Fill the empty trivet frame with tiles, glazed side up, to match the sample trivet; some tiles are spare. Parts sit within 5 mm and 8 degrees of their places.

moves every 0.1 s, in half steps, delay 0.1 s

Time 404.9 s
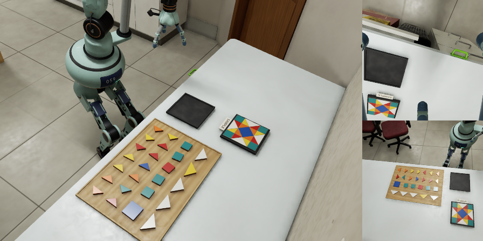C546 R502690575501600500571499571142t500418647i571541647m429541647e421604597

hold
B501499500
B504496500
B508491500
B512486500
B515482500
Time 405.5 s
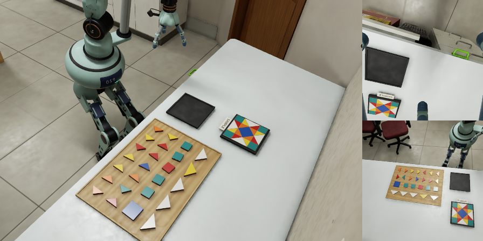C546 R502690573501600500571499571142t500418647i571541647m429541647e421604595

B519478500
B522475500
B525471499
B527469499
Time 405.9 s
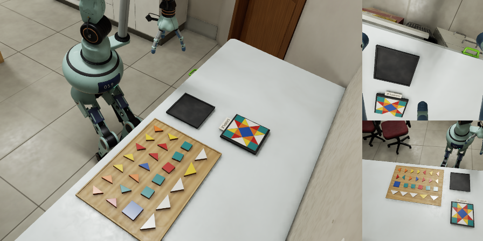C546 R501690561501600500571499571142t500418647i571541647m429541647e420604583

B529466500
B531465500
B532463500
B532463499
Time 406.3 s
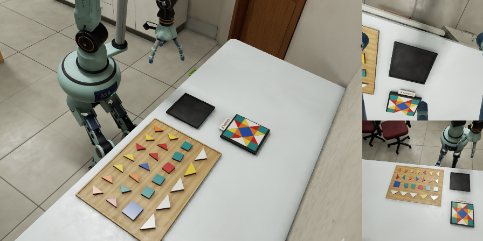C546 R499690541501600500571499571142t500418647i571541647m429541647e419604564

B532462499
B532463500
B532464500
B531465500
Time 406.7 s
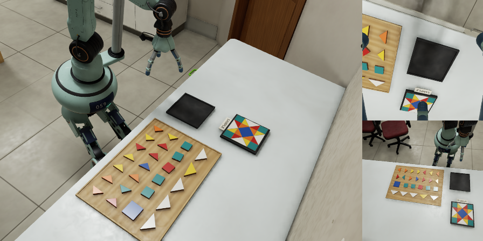C546 R497690519501600500571499571142t500418647i571541647m429541647e417604542

B529467499
B526470500
B524472500
B521476500
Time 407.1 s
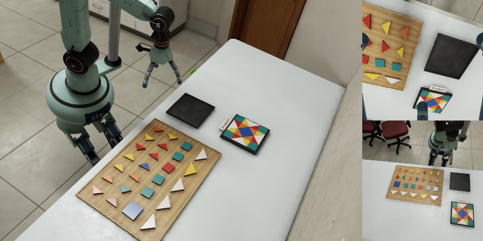C546 R496690500501600500571499571142t500418647i571541647m429541647e416604523

B518480499
B514483500
B510487500
B507492500
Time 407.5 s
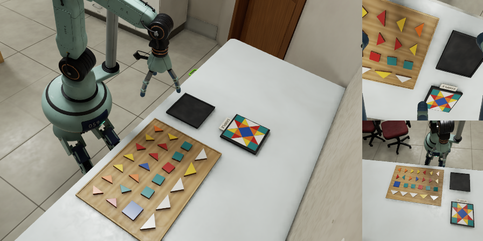C546 R495690488501600500571499570142t500418647i571541647m429541647e415604511

B504497500
hold
hold
hold
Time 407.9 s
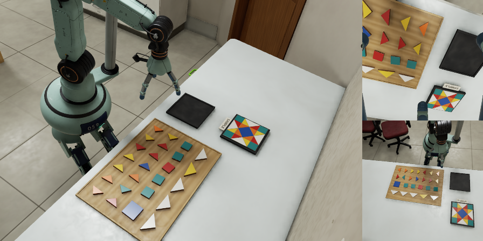C546 R495690485501600500571499571142t500418647i571541647m429541647e415604508

hold
hold
hold
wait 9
R499506487t500503500i497498500m503498500
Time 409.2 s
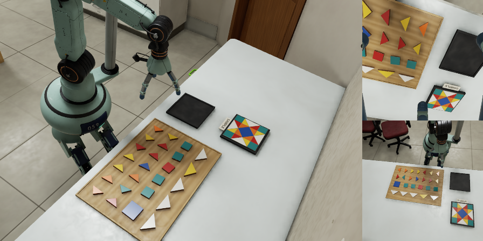C546 R495690485501600500571499571142t500418647i571541647m429541647e415604508

R496514471500498500500t500512500i490494500m510494500
R493526450500496500500i490494500m510494500
R489536434500496500500t500510499i491495499m509495499
R485544415500496500500t500506500i491495500m509495500
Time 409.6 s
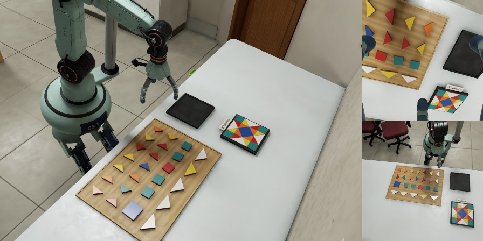C546 R494693479501600501570499572127t500428647i562535647m438535647e417604507

R484548406499496502500t500505500i490495500m510495500
R484550400497496501500t500505500i490494500m510494500
R484552400498496499500t500507500i490494500m510494500
R483552399498496499500t500508500i490494500m510494500
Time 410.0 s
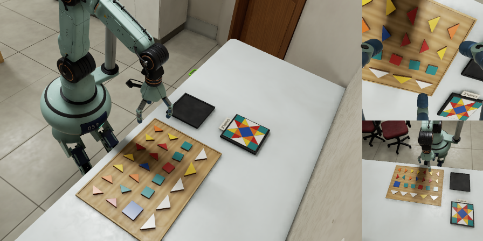C546 R491703459500600501568499574104t500436647i550529647m450529647e425606502

R483552399497496501500t500508500i492495500m508495500
R484552400497496501500t500508500i496498500m504498500
R486552403498496499500t500509500i497498500m503498500
R484552400498496499500t500509500
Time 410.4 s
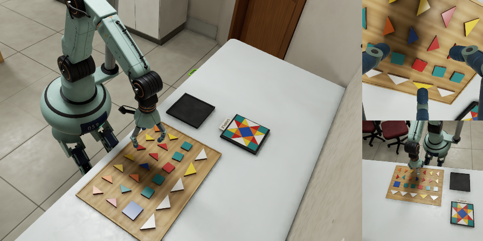C546 R487714438500600501565499576082t500446647i541523647m459523647e434611491

R484552400497496501500t500505499i489493498m511493498
R484552400497496501500t500503500i499500500m501500500
R484552400498496499500
R484552400496496499500
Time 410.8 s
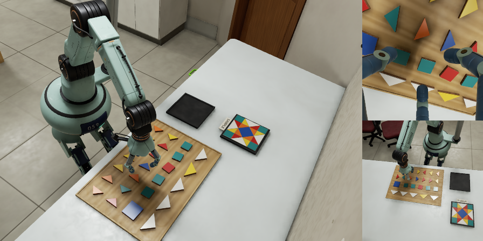C546 R484725416500600501563499578067t500454646i534520646m466520646e441620476

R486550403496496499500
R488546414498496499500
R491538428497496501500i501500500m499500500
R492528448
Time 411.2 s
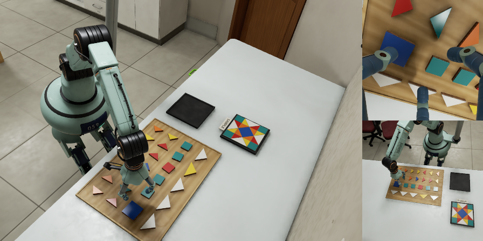C546 R481736395500600501560499580073t500455647i538522647m462522647e444633461

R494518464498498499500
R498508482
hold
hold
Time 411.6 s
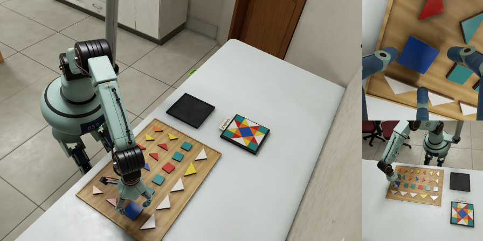C546 R479740387500600501559500581074t500455647i539522647m461522647e444639455

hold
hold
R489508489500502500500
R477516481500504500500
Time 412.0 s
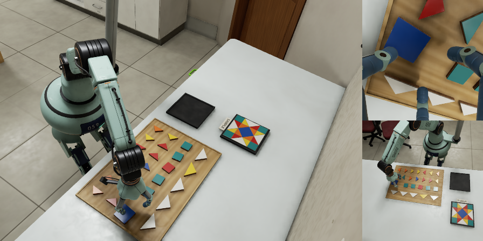C546 R480740387500600500559500581074t500455647i539522647m461522647e444639455

R474524479500506500500
R479526483500506500500
R488528491
R496528499
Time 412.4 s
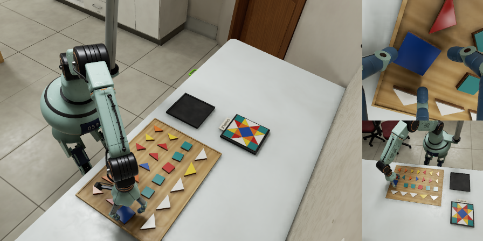C546 R475745383500600500562500578074t500455647i539522647m461522647e443642452

R502518505
R507504509
R508500512
R508502514
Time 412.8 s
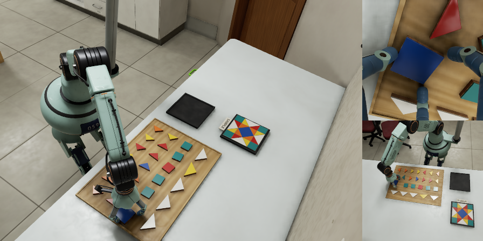C546 R475749384500600500562500578074t500455647i539522647m461522647e444643451

R503506508
R500508500
R499506497
R499504497
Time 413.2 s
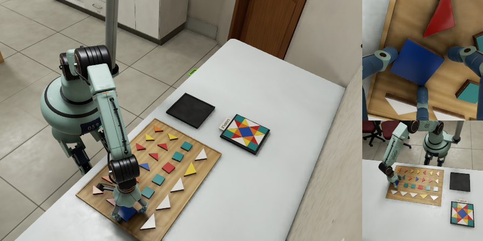C546 R476750385500600500562500578074t500455647i539522647m461522647e444643452

hold
hold
R500504500t500505495i496498495m504497495
R500506500
R500506500t500505494i495498494m505497494
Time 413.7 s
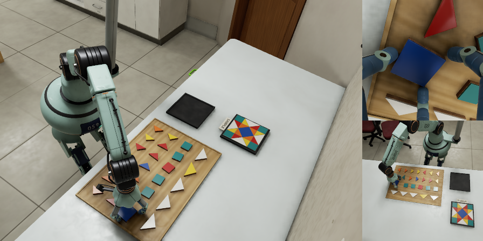C546 R476750385500600500562500578071t500457646i538522646m463522645e444643452

R500504500t500504497i499500500m501499500
Rt500504501i495497501m505497501
Rt500507501i489493499m510494499
R500502500t500508500i486492497m513493497
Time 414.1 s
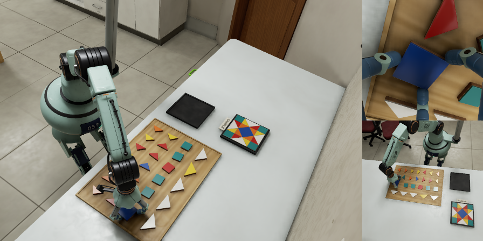C546 R476751385500600500562500578063t500461641i535520642m466520642e444644451

hold
Rt500508498
hold
R500500500
R500490500
R501480503
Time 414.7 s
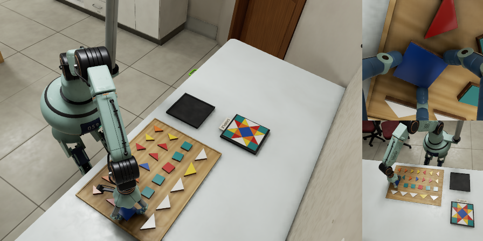C546 R476751385500600500562500578060t500463643i533519643m467519642e444643451

R506472513500504500500
R515470529500508500500
R523472552500510500500
R531480571500512500500
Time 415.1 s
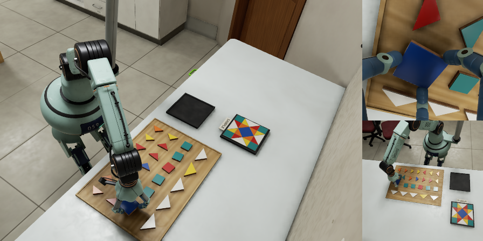C546 R478745389500600500565500576060t500462643i533519643m467519642e444639455

R541488590500514500500i488494497m513495497
R548494606500514500500
R548498610500514500500
R548500610502514501500
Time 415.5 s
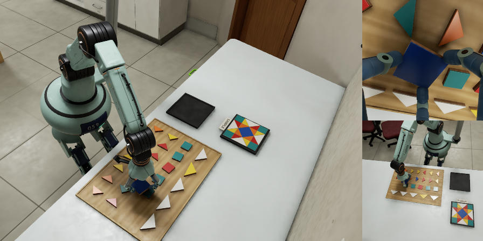C546 R487743410500600499573500569060t500463643i534519643m467519643e446630466

R550500611502514501500
R550500611502514501500
R549498613502514501500
R548498610501512498500i487495496m512495497
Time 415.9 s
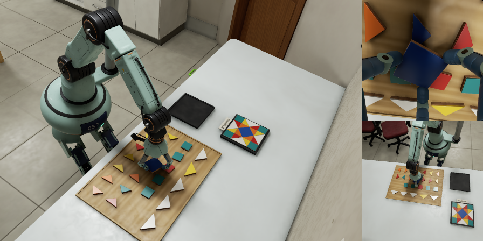C546 R498743434500600499580501560060t500463643i534519643m467519643e449624477

R550500611501514498500
R550500611502514501500
R550500611502514501500
R548500610503514499500
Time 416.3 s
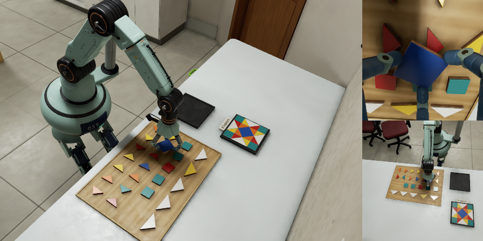C546 R508743459499600499586501552060t500463643i533519643m467519643e452621487

R548500610501514498500
R551500609501512498500
R550500611503512499500
R550498611502514501500
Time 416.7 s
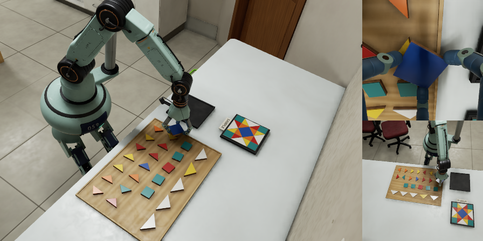C546 R519743483500600499590500543060t500463643i533519643m467519643e457621495

R550494611502514501500i487495496m513496496
R549492608501514498500
R543494600501514498500
R538494587503514499500
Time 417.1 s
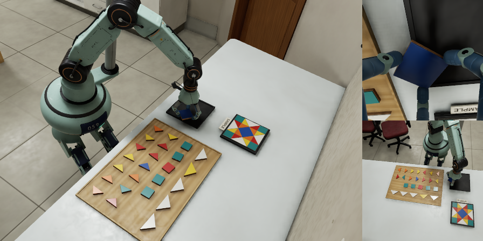C546 R530741506500600499595500533060t500463643i534519643m467519643e463623504

R531496565503512499500
R523496547502510501500
R514498531500508500500
R509498516
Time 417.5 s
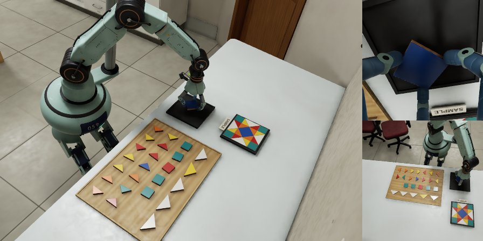C546 R535740520499600500597501524060t500463643i534519643m467520643e468626510

R502498505
R500500500503500499500
R500500500
hold
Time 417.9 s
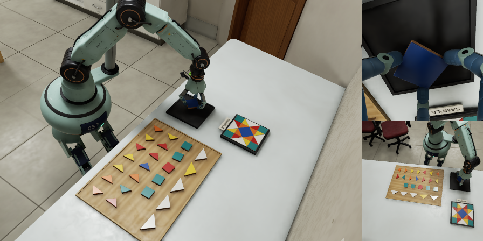C546 R536740521500600500597500523060t500463643i534519643m467520643e468626511

R500502500
R497514501500502500500
R497526503
R497528503500502500500
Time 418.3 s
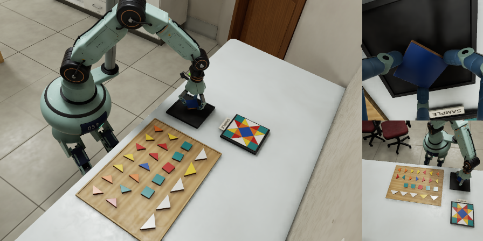C546 R536742521500600500597500522060t500463643i534519643m467520643e468626511

R499524502t500506498i486495496
R500522500
R501522498
R500518500
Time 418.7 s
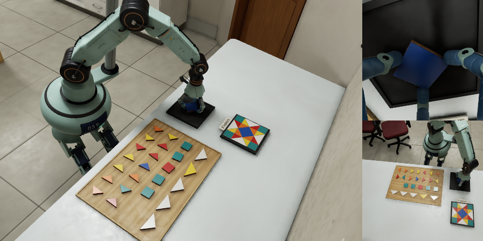C546 R536747522500600500598500522060t500463642i533520643m467520643e471629511

R500508500
R500502500
hold
hold
R500498500t500503499i492497498m507498498
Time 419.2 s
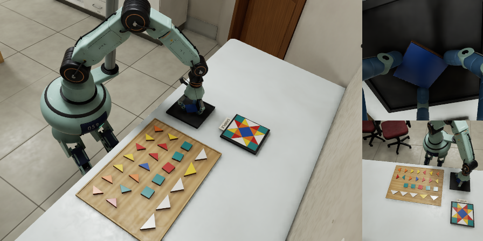C546 R536750522500600500598500522060t500463642i533520643m467520643e472630511

Rt500501500i499500500m501500500
R500494500t500498503i502501503m498501503
R500490500
R500482500m500500502
R500476500t500499501i499500500m501500500
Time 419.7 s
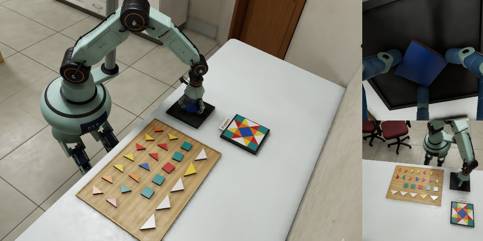C546 R536748522500600500598500522065t500461645i536521646m465521645e472629511

R500484500t500498500i500500499m499500499
Rt500497500m499500500
Ri502501500m498500500
R500500500
R499498497t500503495i497498494m503498494
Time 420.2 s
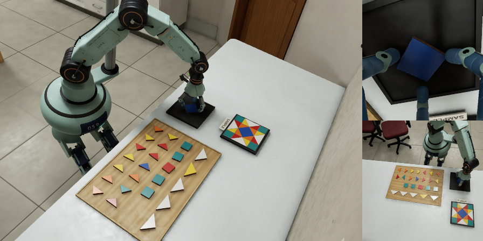C546 R536745522500600500598500522068t500458645i536521645m464521645e470628511

R495492485500494500500t500504494
R489486468500488500500t500504494i496498494m503498494
R477490442500484500500t500504494i496498494m504498494
R468496420499482502500t500503496i497498495
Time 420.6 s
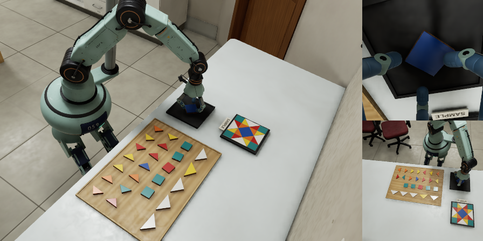C546 R534743517500600500596499528058t500463639i532519638m468518638e468626510

R465498401499480502500m502499497
R459500388500478500500t500502498
R455500382500478500500t500501502i497498499m503498499
R455500380500478500500t500499502i500499500m500500499
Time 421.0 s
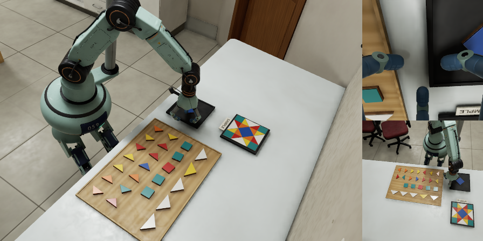C546 R526743494500600501591499542051t500466635i529517634m471517634e463623501

R457500383497480501500t500501500i499499500m501500500
R457500381497480501500t500501497i501501500m499501500
R457500383499478502500
R455500380499478502500
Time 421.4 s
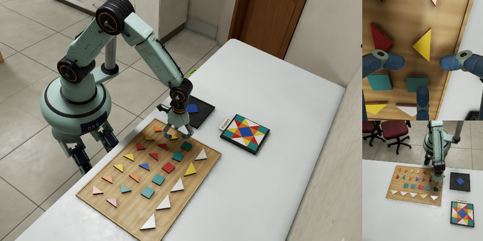C546 R516743469500600501583499556050t500467635i528516634m472516634e457622492

R455500380498478499500
R457500383498478499500
R457500383497480501500
R457502383497480501500
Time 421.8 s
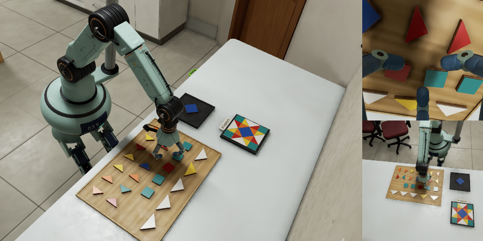C546 R506743443500600501572499569051t500467634i529517634m471517634e453624482

R457506381500478500500
R457512383499478502500
R462516396497480501500
R468516415498480499500
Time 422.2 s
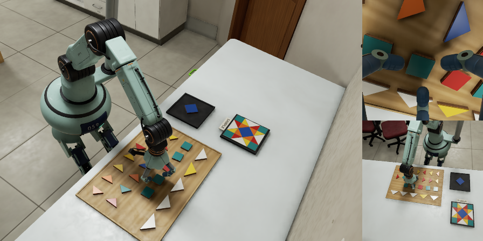C546 R497745417500600501560499580051t500467634i529517634m471517634e452630470

R477514438498482499500
R485514460498486499500
R493510480
hold
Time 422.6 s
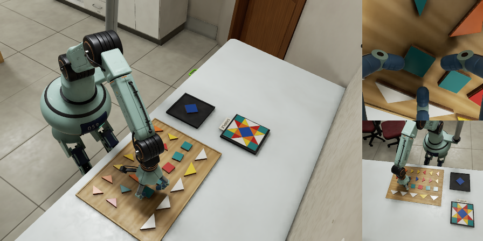C546 R492748405500600501550499586051t500467634i529517634m471517634e451636463

hold
hold
hold
R502512501t500501499
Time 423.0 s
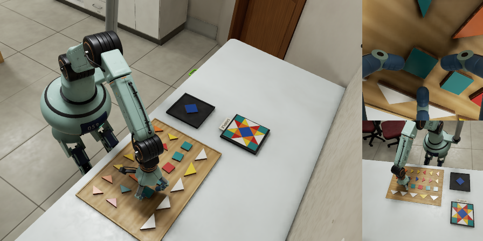C546 R492748405500600500550500586051t500467634i529517634m471517634e451636462

R502524501t500503500i497498499m503498499
R502524501t500501499i499499499m501499499
R500516500
R500510500
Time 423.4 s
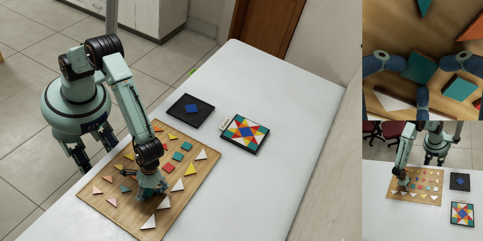C546 R493752405500600500550500586047t500468633i527516633m473516633e452638461

Rt500499501
R500500500499498502500t500500501
Rt500501500
R500500500500500500500t500500499
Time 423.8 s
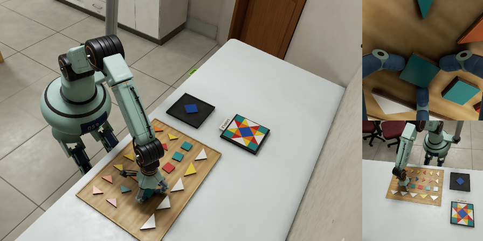C546 R493753405500600500550500587048t500467634i528516633m473516633e452639461

Rt500505499i496498500m504498500
hold
Rt500501500
Ri496498497m504498497
Rt500503498i493496495m507496495
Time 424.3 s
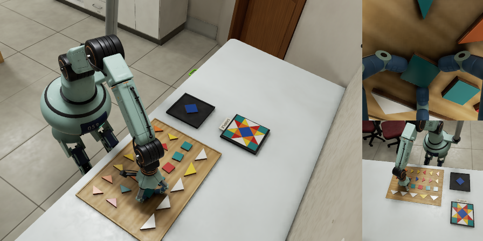C546 R493753405500600500550500587044t500470633i526515634m474515634e452639461

Rt500506497i490495494m510495494
Ri491496496m509496496
hold
hold
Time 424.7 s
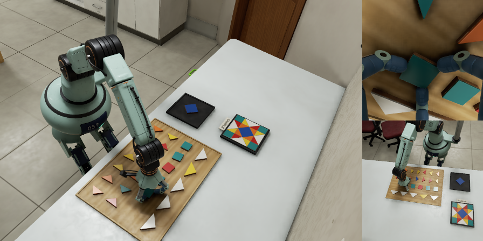C546 R493753405500600500550500587042t500470632i525514632m475514632e452639461

R500488500
R501476503
R503470516
R506472534
